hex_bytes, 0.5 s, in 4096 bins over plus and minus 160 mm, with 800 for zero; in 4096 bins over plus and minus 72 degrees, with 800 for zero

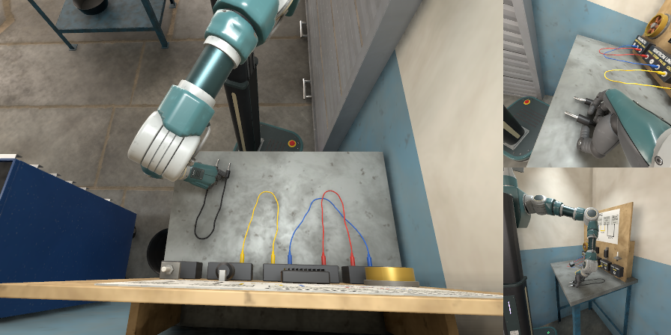R -180 877 334, 11 94 32, 95 0 -31, 14, tips 17 27 106, 17 67 108, 7 44 74, -10 40 66, -22 39 59. Base. Camera 1705, -5 93 37, 100 5 0

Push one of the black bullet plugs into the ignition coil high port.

7F680C88C800800800DAA800800800800800800800800800800800800800800800800800800
